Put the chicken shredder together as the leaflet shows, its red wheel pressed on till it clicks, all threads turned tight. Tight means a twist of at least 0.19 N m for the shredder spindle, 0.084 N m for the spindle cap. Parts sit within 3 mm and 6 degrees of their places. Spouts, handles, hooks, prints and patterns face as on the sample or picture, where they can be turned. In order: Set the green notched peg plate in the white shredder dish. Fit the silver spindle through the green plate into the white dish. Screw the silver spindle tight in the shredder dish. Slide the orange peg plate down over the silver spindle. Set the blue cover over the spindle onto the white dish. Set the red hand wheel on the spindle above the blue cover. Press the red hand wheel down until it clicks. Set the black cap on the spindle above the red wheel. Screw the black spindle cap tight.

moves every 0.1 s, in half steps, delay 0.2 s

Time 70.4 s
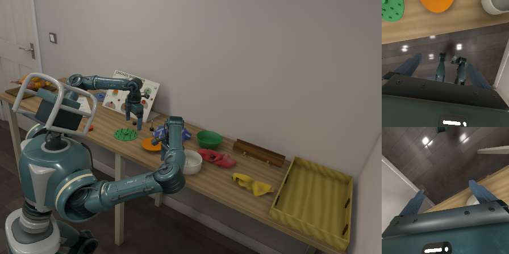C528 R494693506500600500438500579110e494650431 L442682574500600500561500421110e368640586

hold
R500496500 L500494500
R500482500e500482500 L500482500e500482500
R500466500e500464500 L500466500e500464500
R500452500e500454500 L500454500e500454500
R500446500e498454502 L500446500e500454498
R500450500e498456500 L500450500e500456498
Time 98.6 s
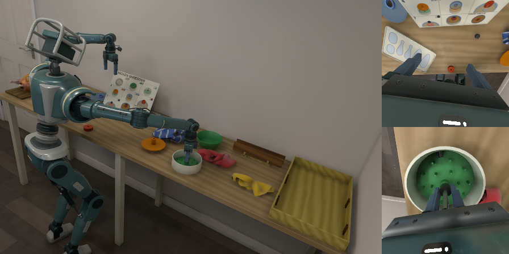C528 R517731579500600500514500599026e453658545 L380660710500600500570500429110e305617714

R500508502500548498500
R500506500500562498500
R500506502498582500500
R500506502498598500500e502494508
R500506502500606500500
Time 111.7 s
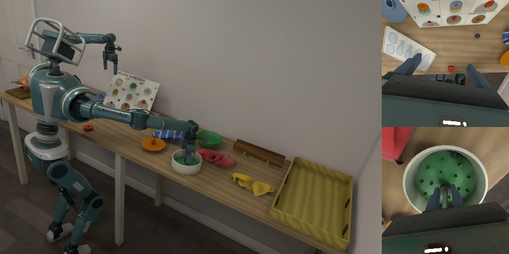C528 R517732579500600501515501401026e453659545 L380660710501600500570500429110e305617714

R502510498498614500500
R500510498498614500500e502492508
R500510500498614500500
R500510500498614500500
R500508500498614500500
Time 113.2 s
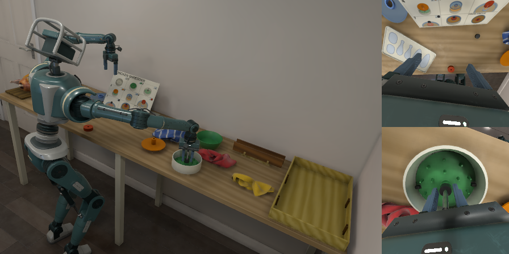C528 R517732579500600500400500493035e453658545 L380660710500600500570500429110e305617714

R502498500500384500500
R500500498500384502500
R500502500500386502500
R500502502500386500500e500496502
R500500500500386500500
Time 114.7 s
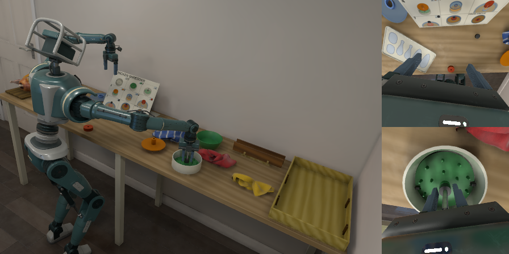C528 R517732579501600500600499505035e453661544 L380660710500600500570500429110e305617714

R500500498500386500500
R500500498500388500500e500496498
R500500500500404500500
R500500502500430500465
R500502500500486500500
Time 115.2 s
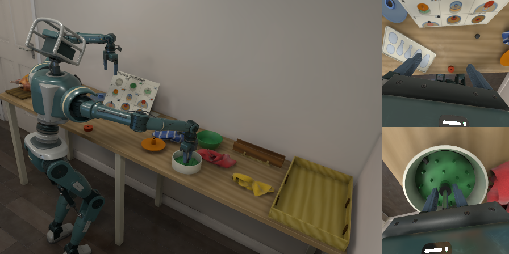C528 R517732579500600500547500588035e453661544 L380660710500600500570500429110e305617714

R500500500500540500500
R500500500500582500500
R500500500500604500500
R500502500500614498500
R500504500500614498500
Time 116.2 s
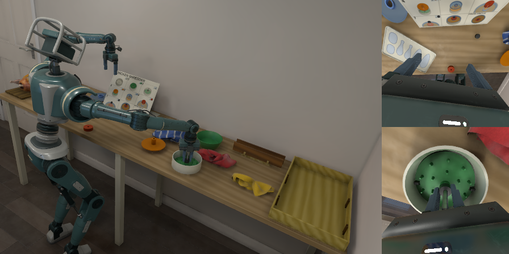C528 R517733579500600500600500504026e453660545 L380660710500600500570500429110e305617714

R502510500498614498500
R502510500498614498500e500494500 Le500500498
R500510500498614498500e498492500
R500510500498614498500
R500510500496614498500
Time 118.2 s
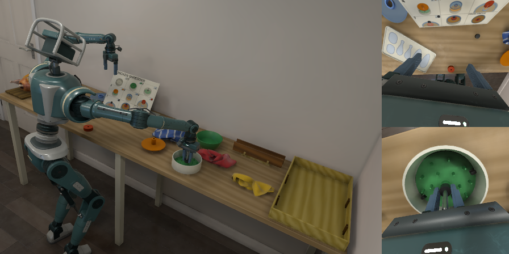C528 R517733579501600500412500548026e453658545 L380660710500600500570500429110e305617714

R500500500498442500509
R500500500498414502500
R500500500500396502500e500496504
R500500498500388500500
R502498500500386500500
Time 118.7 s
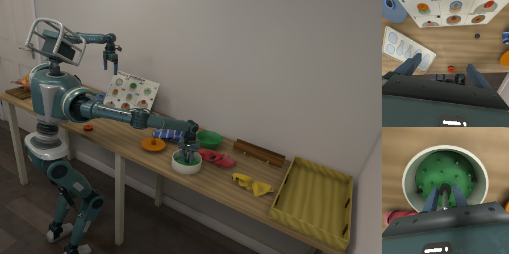C528 R517733579500600500401500513035e453658545 L380660710500600500570500429110e305617714

R500500500500386502500
R500500500500386502500
R500500500500386500500
R502500500500386500500
R500500500500384500500
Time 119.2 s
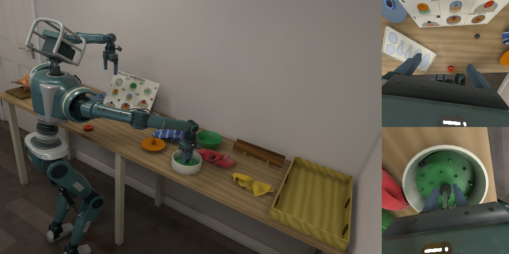C528 R517733579500600500438500421035e453659545 L380660710500600500570500429110e305617714

R500500500500386500500
R500502500500386502500e498500502
R500500502500386502500
R500500502500386500500
R500500498500386500500
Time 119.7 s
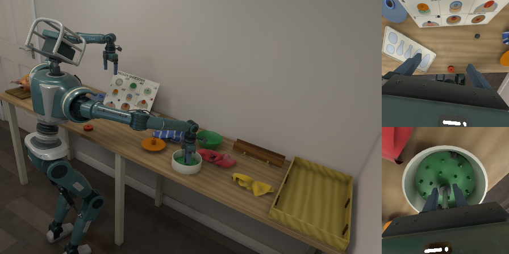C528 R517733579500600500537500407035e453660545 L380660710500600500570500429110e305617714

R500500500500386502500
R500500500500386502500e498498502
R500500502500384500500 Le500504504
R500500500500386500500
R500502500500386502500
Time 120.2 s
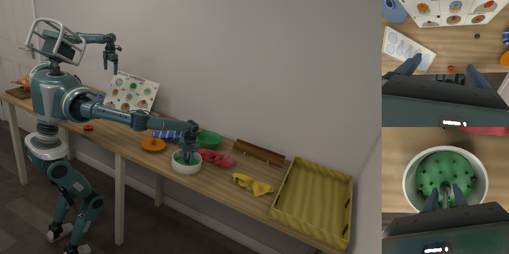C528 R517733579500600500599500484035e453660544 L380659710500600500570500429110e305616714

R500500500500386502500
R500500500500386500500e500498498
R498500500500388500500
R500500500500404500500
R500502500500430502465
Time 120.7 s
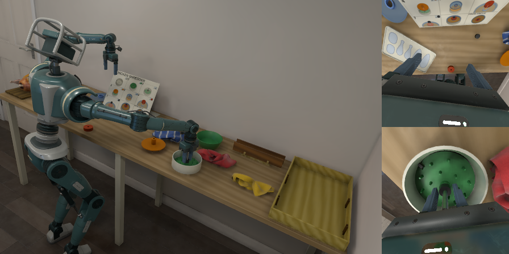C528 R517733579500600500564500577035e453661544 L380660710500600500570500429110e305617714

R500500500500486500500
R500500500500540500500
R500498500500582500500
R500500500500604498500e500492502 Le500500498
R500500500500614498500
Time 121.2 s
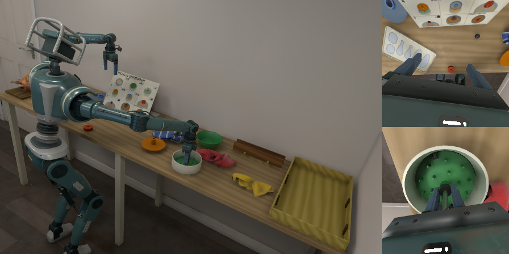C528 R517733579500600500533500595027e453661544 L380660710500600500570500429110e305617714

R500502500500614498500
R500504500500614498500
R502506500500614498500
R502508500500614498500
R502508500500614498500
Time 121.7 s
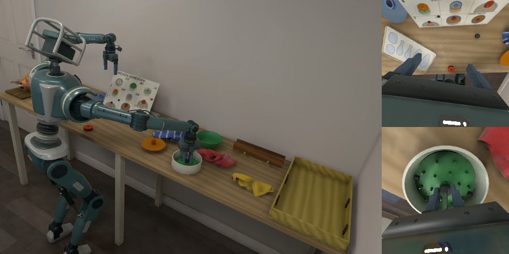C528 R517733579500600500597500524026e453660545 L380660710500600500570500429110e305617714

R500508500498614498500e500496498
R500508500498614498500e500492500 Le500498500
R502502500500482500500e500502498
hold
hold
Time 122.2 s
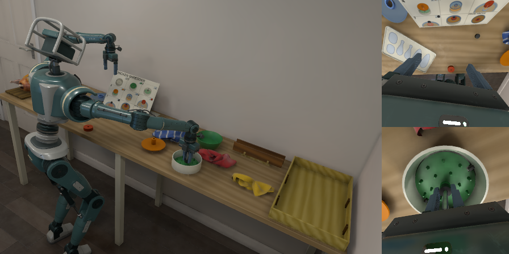C528 R517733579500600501572500430027e453660545 L380660710500600500570500429110e305617714

R500500500
hold
hold
R498506500500506500500
R500512500500516500500
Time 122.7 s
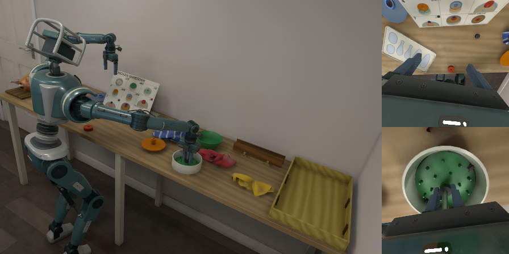C528 R518733579500600501587501452026e453661545 L380660710500600500570500429110e305617714

R500514500500526500500
R500514500500536502500
R498514498500544502500
R498514498500546502500
R498514498500532502500
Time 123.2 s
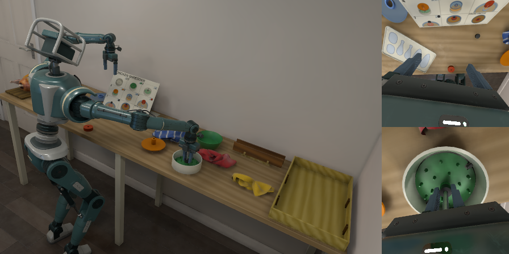C528 R518733579500600501581500441027e453661545 L379660710501600500570499429110e305617714

hold
hold
R496506498
R496502498500506502512
R498500498
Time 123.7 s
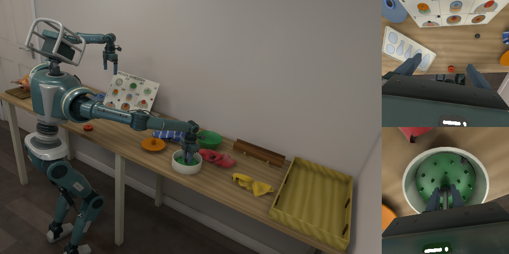C528 R518733579500600501568501427026e453661545 L380660710500600500570499429110e305617714

hold
hold
R500498500500500500500
R500488500500498500500
R500472500500496500500
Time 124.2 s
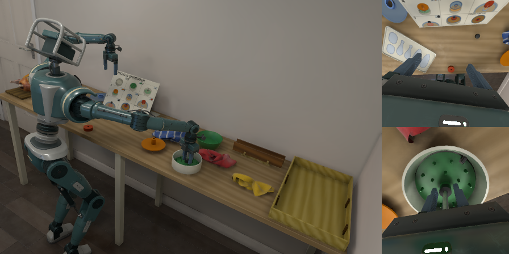C528 R518733579499600501566501425038e453661545 L380660710500600500570500429110e305617714

R500444502500492500500
R500420502500488500500
R496402502500484500500
R488400508500482500508
R461432529500482500500
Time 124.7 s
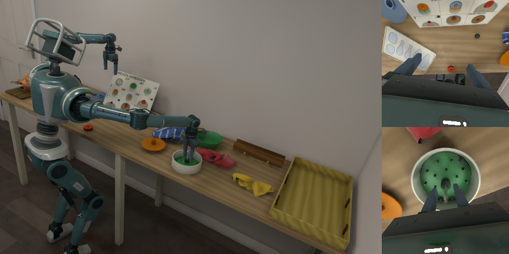C528 R518722579499600501570501429038e452657543 L380660710500600500570500429110e305617714

R433470553500480500500e489484474
R417496564498480500500
R411508568500482500500
R411516568500484502500
R411516568500484502500
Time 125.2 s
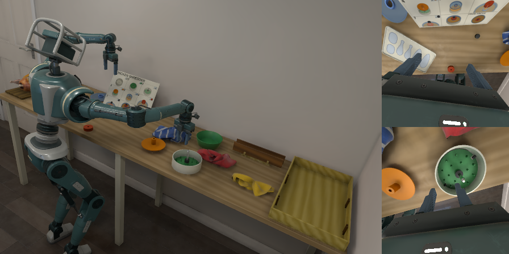C528 R505707589500600500582500442046e450652537 L380660710500600500570500429110e305617714

R411514568500484502500
R411514568502482500500
R413514568502482500500
R417514564500484502500e511490530
R431522553500486502500e511490532
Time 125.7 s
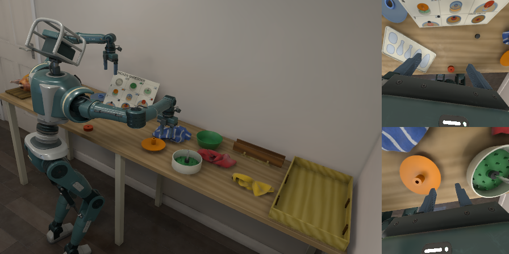C528 R481711606500600500590500456046e450653538 L380660710500600500570500429110e305617714

R449528539500488500500
R474530519500490500500
R492526506
R500516500
hold
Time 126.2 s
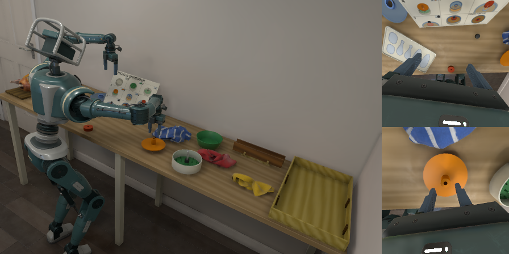C528 R466717618501600500594499467046e453652545 L380660710500600500570500429110e305617714

R500500500
hold
hold
R500508498
R502518498
R502530498
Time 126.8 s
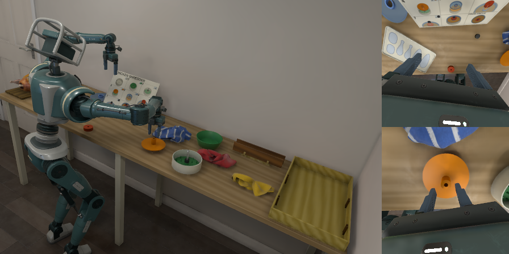C528 R466719618500600500595500468046e453653545 L380660710500600500570500429110e305617714

R502540500
R500542500502498500500
R500536500
R500524500
R500516500
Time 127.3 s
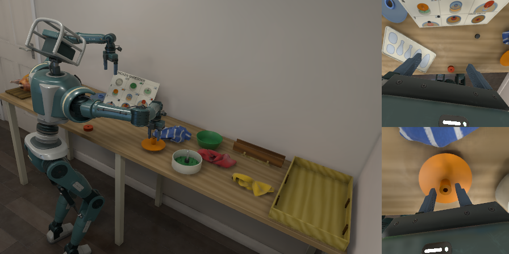C528 R466727618500600500595500468046e453655546 L380660710500600500570500429110e305617714

R500508500
hold
hold
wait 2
R500500500500500500460
R500500500500500500460
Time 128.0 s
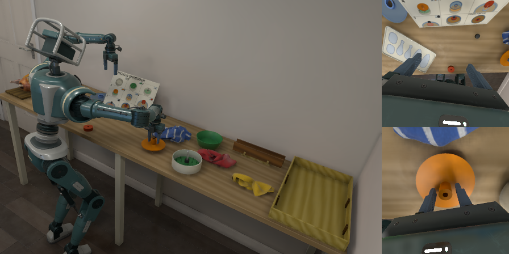C528 R466731618500600501595500468046e453657546 L380660710500600500570500429110e305617714

R500500500500500500460
R500500500500500500466
hold
hold
R500494500
R498482498
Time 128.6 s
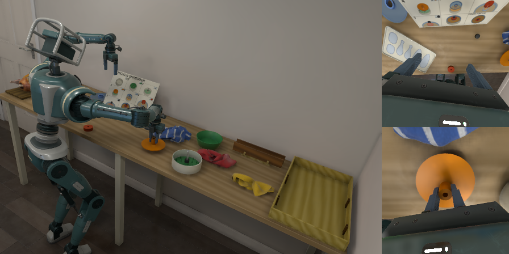C528 R466731618500600501595500468028e453657546 L380660710500600500570500429110e305617714

R496456494
R496428490
R506410480
R523406468e487476472
R547420455
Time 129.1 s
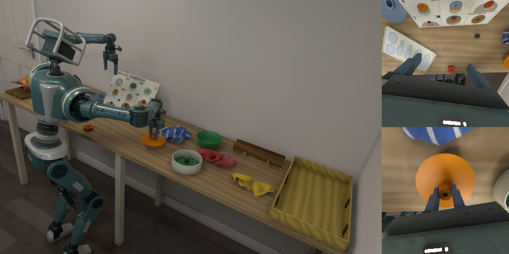C528 R465720616500600501595500469028e452655543 L380660710500600500570500429110e305617714

R571440446
R577462446
R571474454
R555484465
R537490475
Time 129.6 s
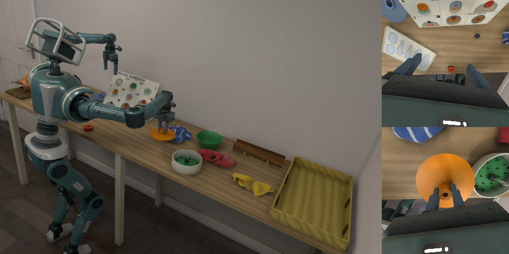C528 R480704604500600501595501469028e449652536 L380660710500600500570500429110e305617714

R520494486
hold
R502498500
hold
hold
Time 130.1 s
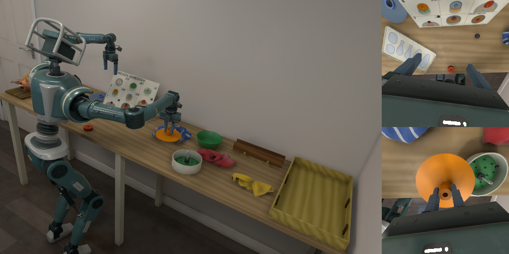C528 R487702599500600501595500469028e448652535 L380660710500600500570500429110e305617714

hold
R508500494
R518500486
R537500475500502500500
R553498463
R569498451
R577500446e506494512
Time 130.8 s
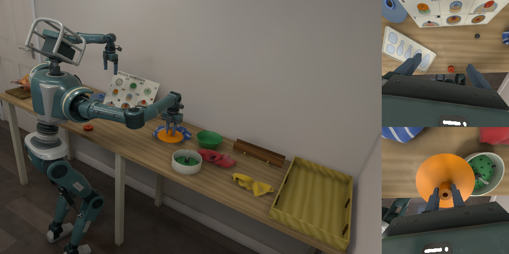C528 R491702597500600501595500468028e448652535 L380660710500600500570500429110e305617714

R577500446e508492518
R573498450e509492524
R559502459
R545508469
R526520481
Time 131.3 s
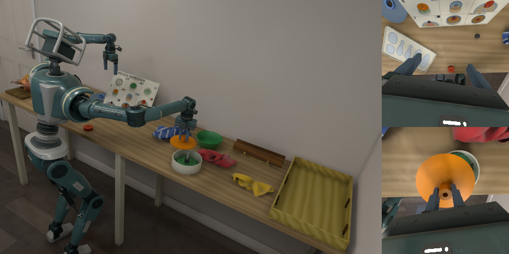C528 R511702583500600501595501468027e450651538 L380660710500600500570500429110e305617714

R512530492
R502530498
R500520500
R498510500
hold
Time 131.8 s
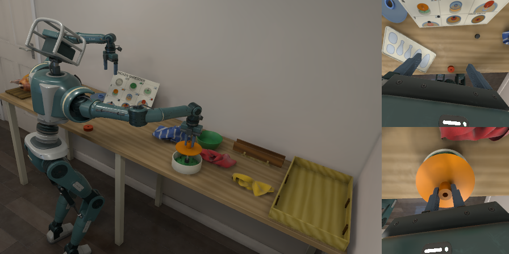C528 R517707579500600501595500468027e451653541 L380660710500600500570500429110e305617714

hold
R500498502
hold
R500502500
R500506500
R500508500
R500510500
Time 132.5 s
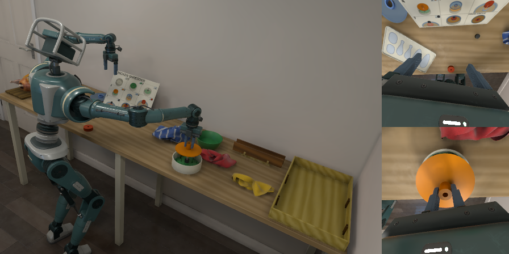C528 R517709579500600501595500468027e451653541 L380660710500600500570500429110e305617714

R500510500
R500510500
R500508500
R500508500
R500508500
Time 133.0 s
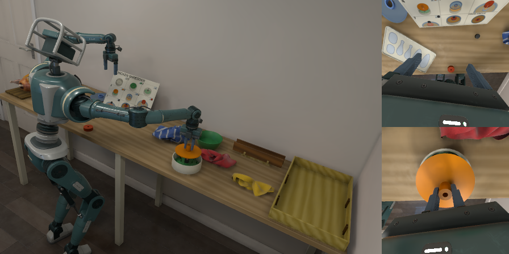C528 R517712579500600501595500468027e452654541 L380660710500600500570500429110e305617714

R500508500
hold
hold
hold
R498506500
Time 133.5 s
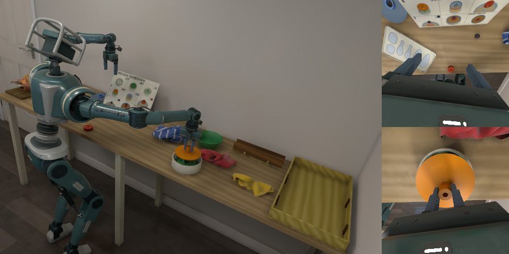C528 R517714579500600501595500468027e452655542 L380660710500600500570500429110e305617714

R498516500
R500526500
R500530500
R500532500
R500532500
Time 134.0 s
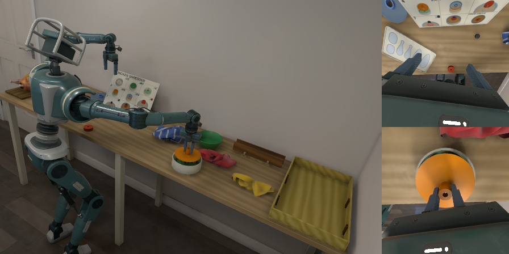C528 R517718579500600501595500468027e452656541 L380660710500600500570500429110e305617714

R500526500
R500518500
R498512500
R500508500
hold
